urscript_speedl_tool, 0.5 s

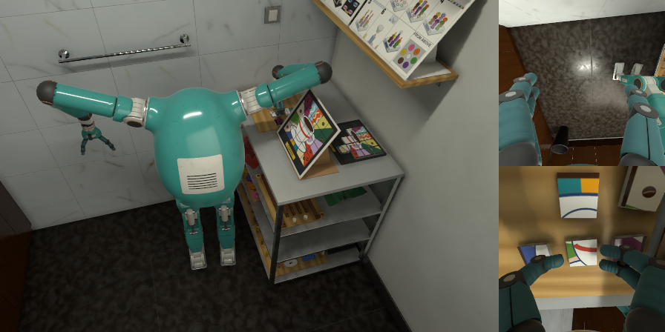R 158 1213 1583, 1 100 0, 26 0 -97, 47, tips 0 -33 129, 12 32 131, -12 31 131. L -763 1298 1356, 0 100 0, 99 0 15, 126, tips 0 75 145, 12 -74 147, -12 -74 147. Base. Camera 2109, 1 72 69, 100 -1 0

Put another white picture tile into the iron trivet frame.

speedl(in_tool([-0.010, 0.001, 0.009, 0.00, -0.01, -0.04]), a=5) # right
rq_move(159) # right
set_thumb([0.000, 0.000, 0.000]) # right
set_index([0.000, 0.000, 0.000]) # right
set_middle([0.000, 0.000, 0.000]) # right
speedl(in_tool([0.000, 0.000, 0.000, 0.00, 0.00, 0.00]), a=5) # left
rq_move(0) # left
set_thumb([0.000, 0.000, 0.000]) # left
set_index([0.000, 0.000, 0.000]) # left
set_middle([0.000, 0.000, 0.000]) # left
set_base([0.000, 0.000, 0.000])
